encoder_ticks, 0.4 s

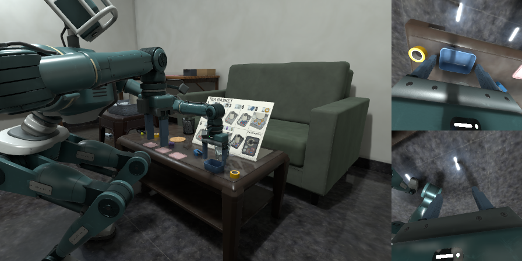R joints 91 63 -82 126 -84 97 24, 359 -239 635, 1 0 -100, 63 -78 0, 70. L joints 61 10 -66 64 56 -93 94, 539 55 450, 0 0 -100, -73 68 0, 92. Torso joints 22. Base. Camera 482 -821 817, -2 96 -26, 100 2 -1
3086,2765,1119,3485,1090,3153,2327,70,2742,2159,1299,2777,2689,991,3119,92,22,0,0,2048

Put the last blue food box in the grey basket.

3085,2766,1119,3486,1089,3153,2327,70,2727,2154,1294,2758,2677,1015,3111,92,22,0,0,2048
